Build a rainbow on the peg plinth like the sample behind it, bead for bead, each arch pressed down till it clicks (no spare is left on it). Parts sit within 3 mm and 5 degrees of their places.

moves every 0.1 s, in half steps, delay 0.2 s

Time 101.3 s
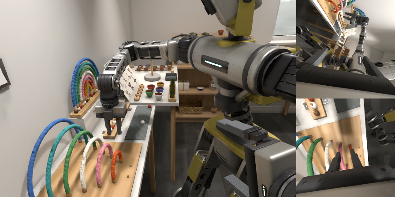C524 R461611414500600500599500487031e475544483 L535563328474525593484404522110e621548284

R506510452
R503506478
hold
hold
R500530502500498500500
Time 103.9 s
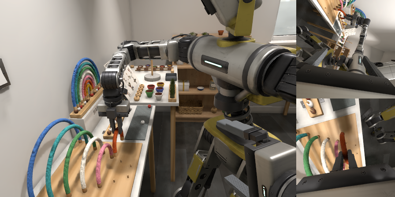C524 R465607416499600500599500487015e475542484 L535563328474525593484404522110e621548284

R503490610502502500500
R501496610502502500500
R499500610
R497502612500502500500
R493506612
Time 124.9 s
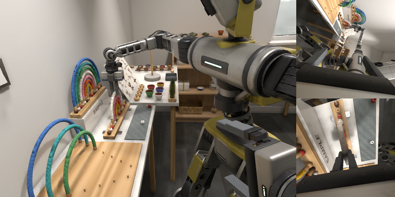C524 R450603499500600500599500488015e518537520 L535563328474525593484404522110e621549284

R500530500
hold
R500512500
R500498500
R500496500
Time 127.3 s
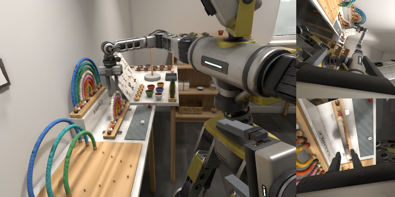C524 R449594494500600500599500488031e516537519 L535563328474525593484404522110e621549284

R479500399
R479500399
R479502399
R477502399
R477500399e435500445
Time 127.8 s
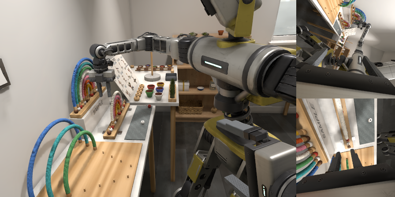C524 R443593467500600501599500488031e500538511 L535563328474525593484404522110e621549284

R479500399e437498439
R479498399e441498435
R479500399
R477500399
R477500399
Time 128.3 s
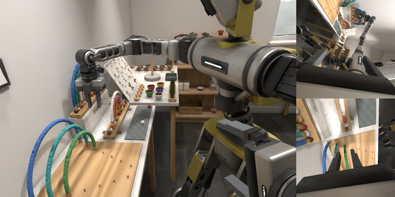C524 R437593440500600501599500488031e482539495 L535563328474525593484404522110e621549284

R479500399
R479500401
R480502411
R485508431498500502500
R490510455
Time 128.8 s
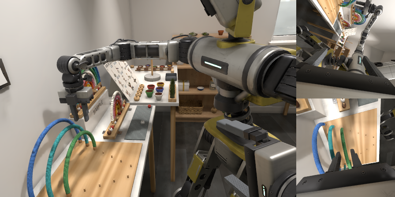C524 R431593412500600501599500488031e470540473 L535563328474525593484404522110e621549284

R495506480
hold
hold
R500530500
R500558500
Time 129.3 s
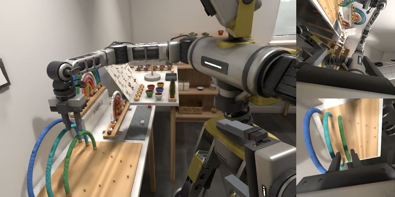C524 R429594401500600500599500488031e467541463 L535563328474525593484404522110e621549284

R500562500
R500544500
R500524500
R500508500
hold
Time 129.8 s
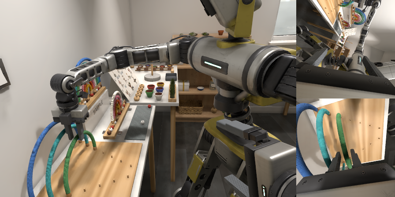C524 R429606401500600500599500488031e467546462 L535563328474525593484404522110e621549284

R500498500500500500469
hold
hold
hold
R500496500
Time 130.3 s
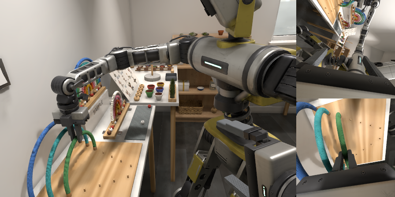C524 R429607401500600500599500488015e467546462 L535563328474525593484404522110e621549284

R500482500
R500466502
R501454514
R503450530500498500500
R504448548500496500500
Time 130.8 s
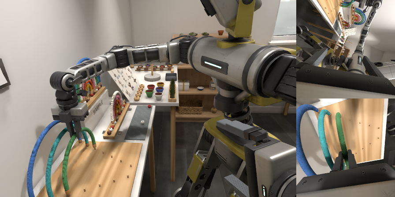C524 R429602402499600500599501488015e467545463 L535563328474525593484404522110e621549284

R505452564500496498500
R506458580500496498500
R505468592500496500500
R507476602500494500500
R509484609
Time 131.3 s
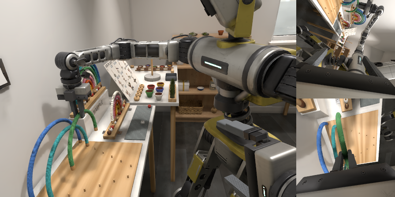C524 R430589419500600500600500491015e471539475 L535563328474525593484404522110e621549284

R509490611500496498500
R511494611502494500500
R511500611502494500500
R513502611500496500500
R513504611
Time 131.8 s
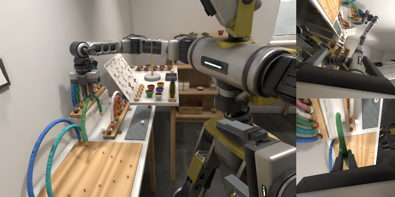C524 R432586448499600500600501496015e483538496 L535563328474525593484404522110e621549284

R517506609500498500500
R521510607
R523512607
R525514601502502500500
R532516592502506498500
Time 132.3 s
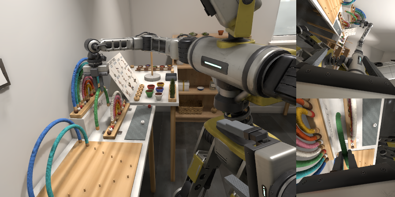C524 R437588478499600499600501498015e499538511 L535563328474525593484404522110e621549284

R536516574500508500500
R539516556500510500500
R538516534500510500500
R535516514500510500500
R522510503e520504507
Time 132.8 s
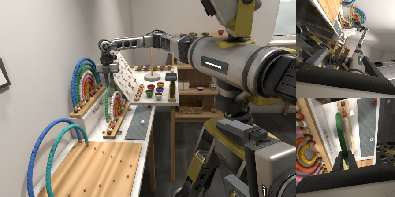C524 R446592498500600500600500492015e514537519 L535563328474525593484404522110e621549284

hold
R500498500500502498500
hold
R500500500500500500500
hold
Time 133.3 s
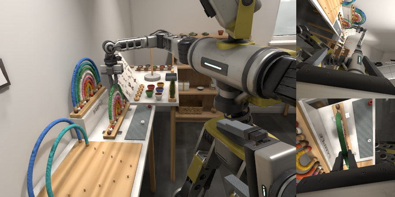C524 R450594499500600500599500488015e519537520 L535563328474525593484404522110e621550284

R500504500
R500506500
R500512500
R500516500
R500520500
R500524500
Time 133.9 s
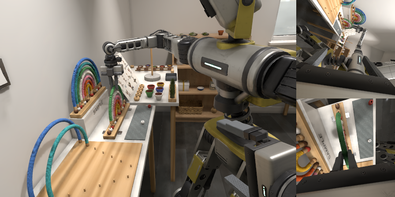C524 R450596499500600500599500488015e519537520 L535563328474525593484404522110e621550284

R500526500
R500526500
R500528500
R500526500
R500512500
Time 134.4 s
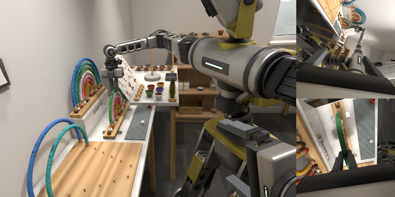C524 R450599499499600500599501488015e518537520 L535563328474525593485404521110e621549284

R500498500
R500494500
hold
hold
R500494500
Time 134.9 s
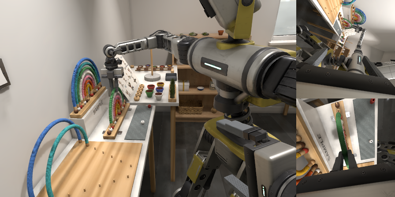C524 R450599499500600500599500488015e519537520 L535563328474525593484404522110e621550284

R500500500500500500500
hold
hold
hold
R500500500500500500516
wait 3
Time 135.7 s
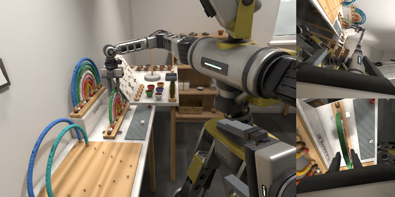C524 R450599499500600500599500488031e519537520 L535563328474525593484404522110e621550284

R500498500
R500478500
R500452498
R495444482
R488452461
R477472437
R470492414
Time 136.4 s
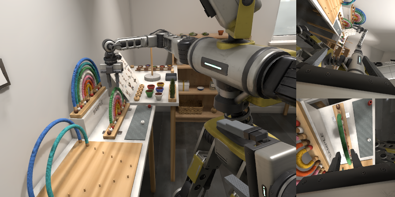C524 R449591498499600500599501488031e518536520 L535563328474525593484404522110e621550284

R467500402
R467500400
R467500400
R467502400
R465500400
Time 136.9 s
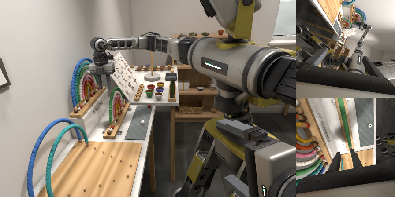C524 R442587476500600500599500488031e503539514 L535563328474525593484404522110e621550284

R465500402e433504441
R467500400e435498435
R467500400
R467500400
R465500400
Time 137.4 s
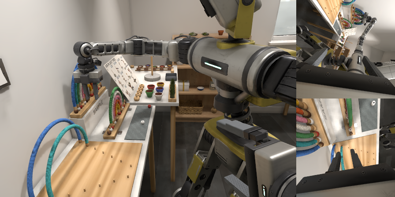C524 R432587449500600500599500488031e484541498 L535563328474525593484404522110e621550284

R465500400
R467500400
R467500402
R467502406
R474506421
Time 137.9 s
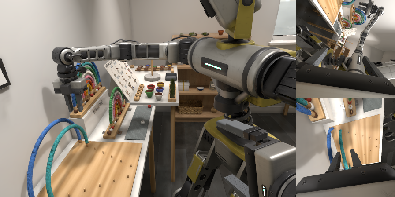C524 R423587421500600500599500488031e470541475 L535563328474525593484404522110e621550284

R481508441
R489506469
R496504490
hold
R500500500
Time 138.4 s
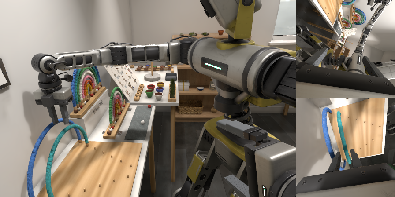C524 R417588403500600500599500488031e466541455 L535563328474525593484404522110e621550284

R498502500
R498524500
R500552500
R500560500
R500548500
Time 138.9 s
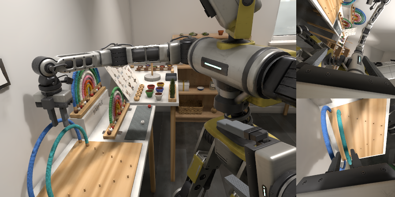C524 R417592403500600500599500488031e466542455 L535563328474525593484404522110e621550284

R500528498
R500510500
hold
R500500500500500500469
R500500500
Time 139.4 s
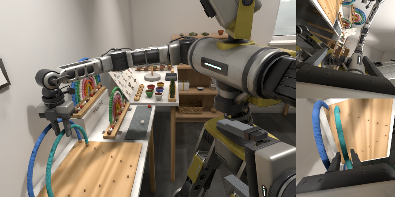C524 R417601402500600500599500488031e466546455 L535563328474525593484404522110e621550284

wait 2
R500498500
R500486500
R500468502
R505454512
R513446527
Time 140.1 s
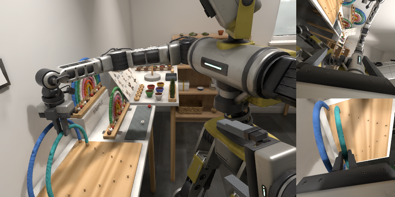C524 R417600402500600500599500488015e466546455 L535563328474525593484404522110e621550284

R518446545500498500500
R523448561500496500500
R528456577500496498500
R534466588500496498500
R533474596500494500500
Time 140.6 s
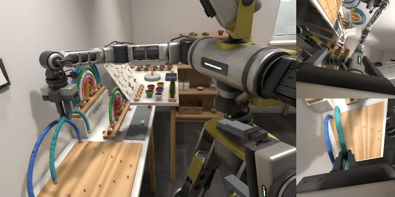C524 R420586412499600500599501489015e468540466 L535563328474525593484404522110e621550284

R533480602500494500500
R533488606500494498500
R531494608500494498500
R527500607500494498500
R523502609502494500500
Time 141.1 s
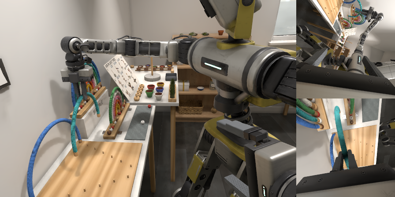C524 R429580438499600500600501494015e478539490 L535563328474525593484404522110e621550284

R521506609502496500500
R521508609500498500500
R521510607
R523512607
R525514601
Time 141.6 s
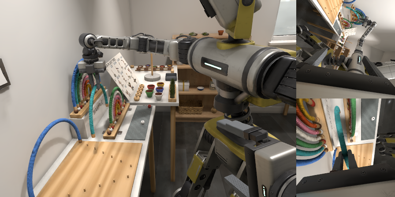C524 R436581468499600500600501499015e495539508 L535563328474525593484404522110e621550284

R527514595500504498500
R530516580500508498500
R535518562502510500500
R536518538502512500500
R535514518500512500500
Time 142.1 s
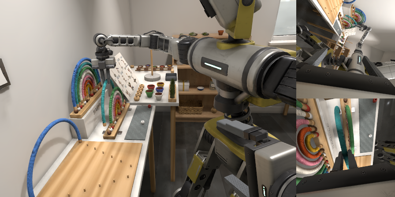C524 R443584494500600499600500496015e511537517 L535563328474525593484404522110e621550284

R522510505500508500500
R508504500500504500500
hold
hold
R500502500
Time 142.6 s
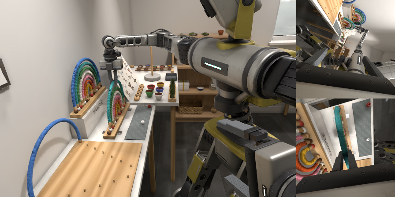C524 R450588499500600500599500488015e519536520 L535563328474525593484404522110e621550284

R500506500
R500512500
R500516500
R500520500
R500524500e500506502
R500526500e500508502
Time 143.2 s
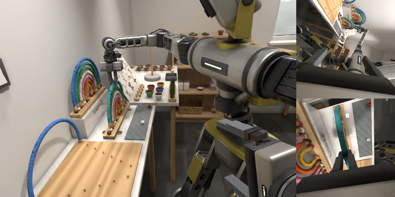C524 R450590499500600500599500488015e519536520 L535563328474525593484404522110e621550284

R500526500
R500530500
R500526500
R500512500
R500498500
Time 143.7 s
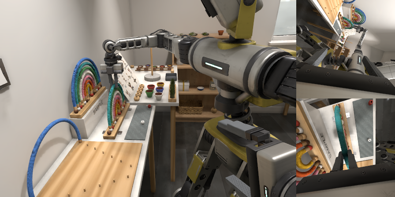C524 R450593499499600500599501488015e519537520 L535563328474525593485404521110e621550284

R500494500
hold
hold
R500494500
R500500500500500500500
hold
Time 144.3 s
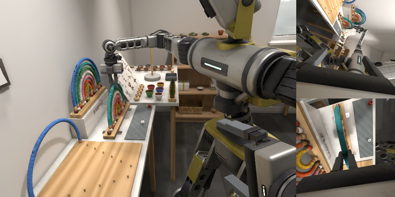C524 R450593499499600500599501488015e519537520 L535563328474525593484404522110e621550284

hold
hold
R500500500500500500516
hold
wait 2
R500498500
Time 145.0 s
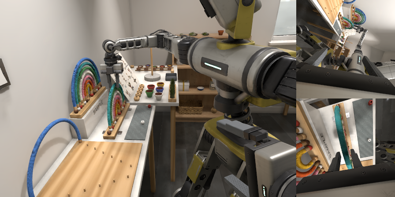C524 R450593499499600500599501488031e519537520 L535563328474525593484404522110e621550284

R500474500
R498444498
R493424482500500502500
R482414459500500506500
R471430435502500508500
R462456412502500508500
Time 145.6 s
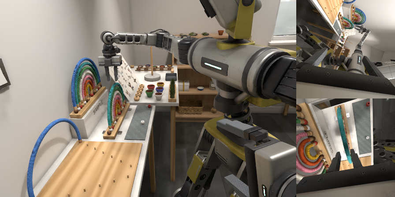C524 R449580497498600500599502488031e518537520 L535563328474525593484404522110e621550284

R455480400502500508500
R453492398502500508500
R455498396502500508500
R455500396502500508500
R455502396500500510500e433498445 Le502500500
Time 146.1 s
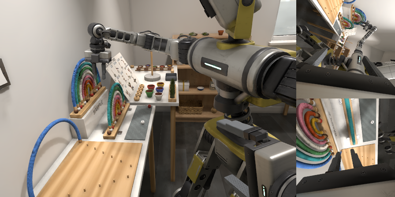C524 R438571472490599501599510488031e501538512 L535563328474525593484404522110e621550284

R455500396500500510500
R455498398
R455500398500500504500
R457502398500500504500
R457500396
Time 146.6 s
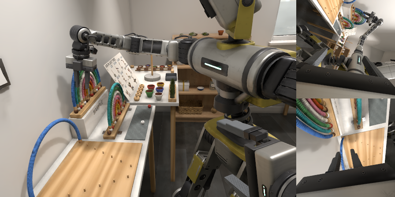C524 R425571444484599502598516488031e482538496 L535563328474525593484404522110e621550284

R457502396
R457506398
R457520404
R456536410
R465548436
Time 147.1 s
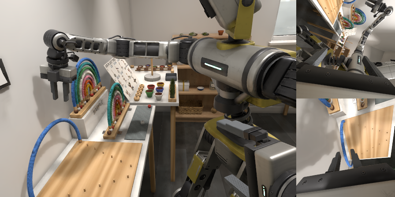C524 R414572415483598502598518488031e469537470 L535563328474525593484404522110e621550284

R478552467
R488536491
R494514500
R498502500
hold
